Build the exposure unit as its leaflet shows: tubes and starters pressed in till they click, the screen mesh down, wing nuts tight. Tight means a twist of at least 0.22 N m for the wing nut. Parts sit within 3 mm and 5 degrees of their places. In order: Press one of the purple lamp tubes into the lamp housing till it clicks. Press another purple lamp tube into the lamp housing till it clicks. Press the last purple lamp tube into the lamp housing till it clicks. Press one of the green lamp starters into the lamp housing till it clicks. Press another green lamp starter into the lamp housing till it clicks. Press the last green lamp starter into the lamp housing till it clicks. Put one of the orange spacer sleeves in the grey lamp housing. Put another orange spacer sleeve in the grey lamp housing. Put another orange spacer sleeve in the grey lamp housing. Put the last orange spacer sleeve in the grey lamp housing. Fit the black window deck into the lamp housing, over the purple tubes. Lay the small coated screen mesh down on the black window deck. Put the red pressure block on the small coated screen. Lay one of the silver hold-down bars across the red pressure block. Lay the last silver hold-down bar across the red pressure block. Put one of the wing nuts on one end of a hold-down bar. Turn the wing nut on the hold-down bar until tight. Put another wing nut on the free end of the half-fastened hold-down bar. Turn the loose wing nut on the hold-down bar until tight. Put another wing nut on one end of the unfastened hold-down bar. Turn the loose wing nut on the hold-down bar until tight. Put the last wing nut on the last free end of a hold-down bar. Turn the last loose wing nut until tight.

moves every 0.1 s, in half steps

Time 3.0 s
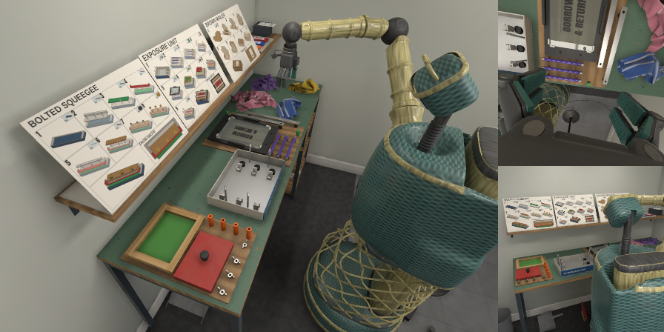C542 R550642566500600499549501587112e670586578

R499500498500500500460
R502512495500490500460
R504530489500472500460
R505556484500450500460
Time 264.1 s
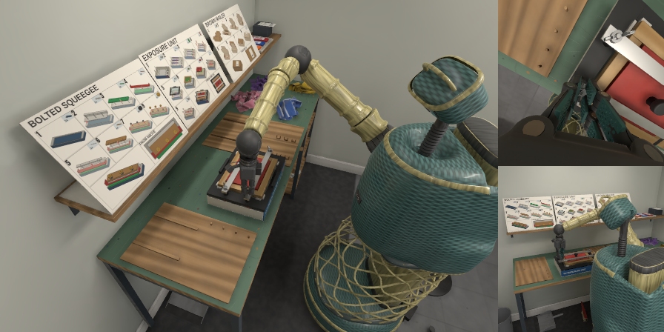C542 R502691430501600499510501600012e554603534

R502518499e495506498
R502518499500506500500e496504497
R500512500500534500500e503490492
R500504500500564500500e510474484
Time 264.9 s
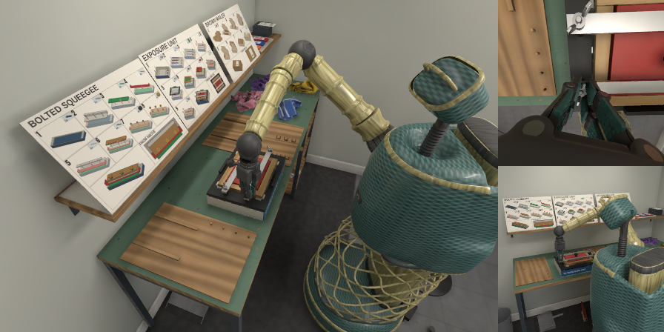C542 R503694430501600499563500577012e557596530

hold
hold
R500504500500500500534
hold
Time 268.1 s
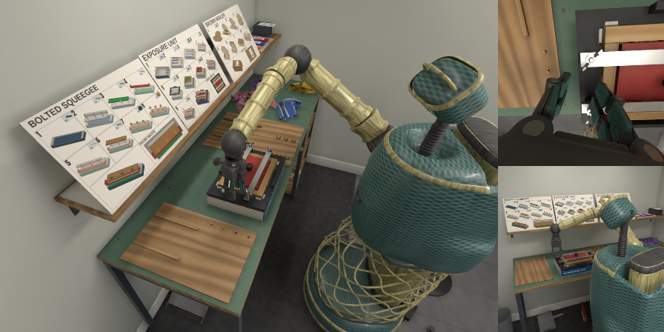C542 R490692431501600499565500576045e553600526

R548500512
R566498485e517482507
R569498459e507482487
R562498440e498480465
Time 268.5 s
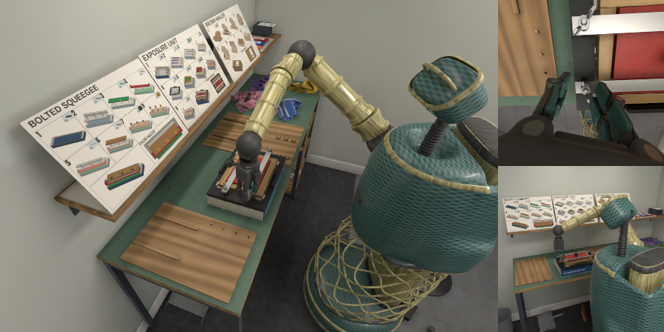C542 R503692427500600499564501576046e556596528

R538498437e491486455
R509500442e484496454
R477500462e479506463
R451502486e479516481
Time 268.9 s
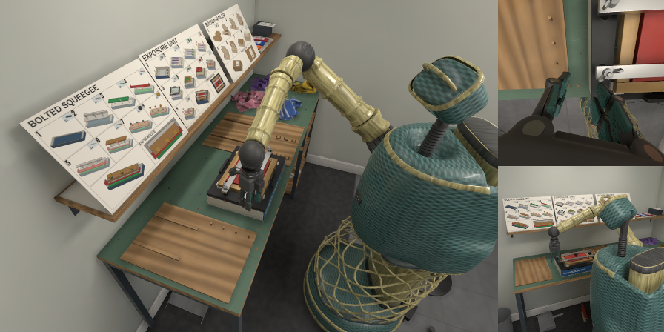C542 R503692416500600500564500576046e553594519

R436502514e483522502
R429502542e489524519
R438500560e499520534
R463500565e508516543
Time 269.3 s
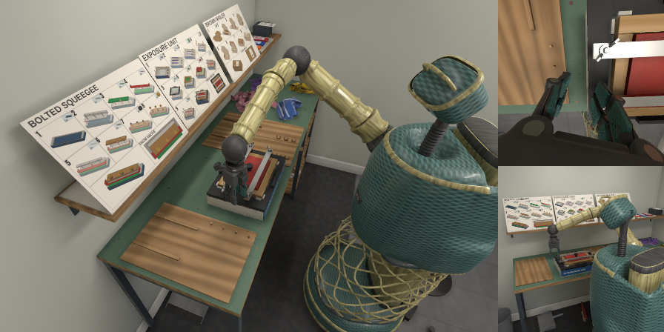C542 R490692426501600499565500576046e551599522

R494500555e517504543
R525500541e524494539
R553500516e525484528
R571500489e521478510
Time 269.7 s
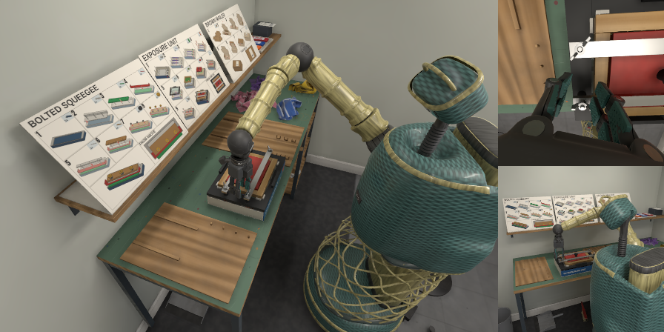C542 R496692433500600499564501576045e555599530

R561498479500474500500e507494505
R530498485500430500500e492524515
R505500497500402500500e482542522
R498502501499396498500e478548524
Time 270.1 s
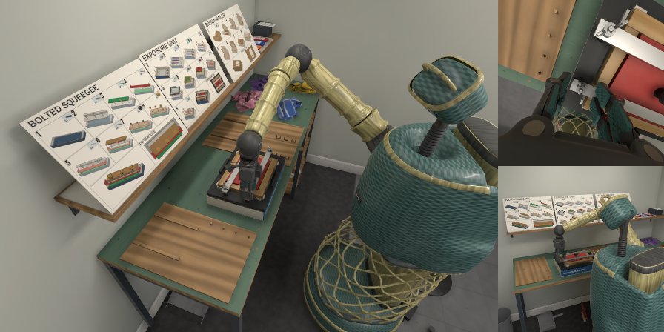C542 R502692430500600499515501599046e555602533

R501500497500416500500
R501500497500458500500
hold
hold
